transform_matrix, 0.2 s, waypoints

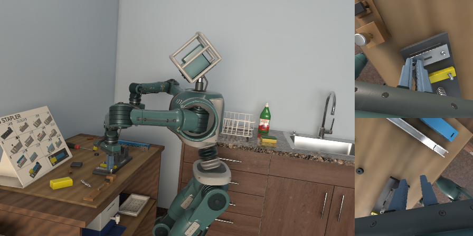R 356 -299 182, 0 0 -100, -86 -50 0, 25. L 421 60 46, 0 0 -100, 64 -77 0, 7. Base. Camera 185 1453 577, -4 -98 -19, -100 3 9
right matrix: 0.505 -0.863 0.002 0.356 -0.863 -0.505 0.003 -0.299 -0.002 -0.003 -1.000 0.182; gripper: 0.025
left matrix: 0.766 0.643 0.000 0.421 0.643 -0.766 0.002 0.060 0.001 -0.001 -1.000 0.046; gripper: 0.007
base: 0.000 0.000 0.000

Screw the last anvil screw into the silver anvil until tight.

left matrix: 0.982 0.191 0.001 0.420 0.191 -0.982 0.001 0.059 0.001 -0.001 -1.000 0.046; gripper: 0.000
